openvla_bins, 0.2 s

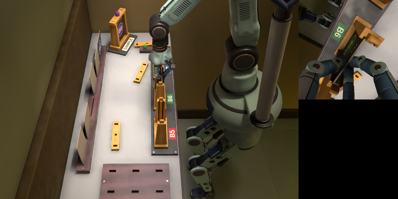R 51 -106 1331, 6 65 75, -100 5 4, 1, tips 0 -11 147, 7 4 146, -6 4 147. Base. Camera 1095, -1 -66 -75

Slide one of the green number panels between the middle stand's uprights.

129 130 131 128 128 128 0 128 128 128 128 128 128 128 128 128 128 128 128
